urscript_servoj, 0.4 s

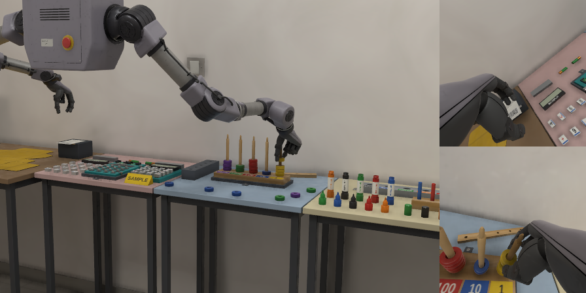R joints 22 33 63 45 -55 3, 569 -516 105, 3 30 -95, 96 -28 -5, 16, tips 15 25 124, 22 67 125, 5 45 62, -12 43 55, -28 40 51. L joints -25 76 120 40 -45 43, 439 462 243, 0 0 -100, -100 0 0, 48, tips 15 -15 124, 23 -78 125, 5 -78 125, -11 -40 66, -27 -38 59. Torso joints 531. Base. Camera -1507 -1339 526, 87 46 -17, 47 -88 1
servoj([0.3870, 0.5746, 1.1072, 0.7916, -0.9560, 0.0602]) # right
rq_move(211) # right
set_thumb([0.015, 0.025, 0.124]) # right
set_index([0.022, 0.067, 0.125]) # right
set_middle([0.005, 0.045, 0.062]) # right
set_ring([-0.012, 0.043, 0.055]) # right
set_little([-0.028, 0.040, 0.051]) # right
servoj([-0.4421, 1.3263, 2.0954, 0.6980, -0.7802, 0.7573]) # left
rq_move(127) # left
set_thumb([0.015, -0.015, 0.124]) # left
set_index([0.023, -0.078, 0.125]) # left
set_middle([0.005, -0.078, 0.125]) # left
set_ring([-0.011, -0.040, 0.066]) # left
set_little([-0.027, -0.038, 0.059]) # left
set_torso([0.531])
set_base([0.000, 0.000, 0.0000])

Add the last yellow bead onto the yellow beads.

servoj([0.3995, 0.5556, 1.0481, 0.7914, -0.9170, 0.0209]) # right
rq_move(209) # right
set_thumb([0.015, 0.024, 0.124]) # right
set_index([0.022, 0.069, 0.125]) # right
set_ring([-0.012, 0.043, 0.056]) # right
set_little([-0.027, 0.040, 0.051]) # right
servoj([-0.4435, 1.3282, 2.0951, 0.6985, -0.7780, 0.7589]) # left
rq_move(128) # left
set_base([0.000, 0.000, -0.0003])
